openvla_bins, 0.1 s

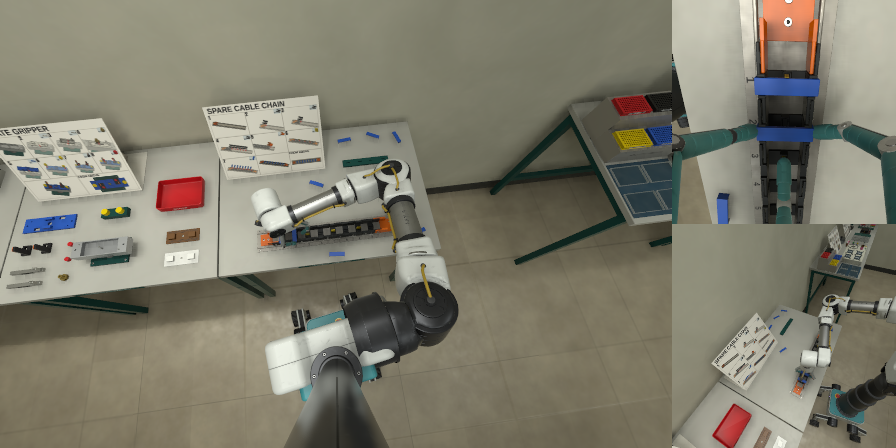R -145 37 1120, 19 33 93, 35 -90 24, 48, tips 0 -37 199, 32 21 199, -14 8 195. Base. Camera 1095, 0 -36 -93

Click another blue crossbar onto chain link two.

128 127 127 128 128 128 48 128 128 128 128 128 128 128 128 128 128 128 128
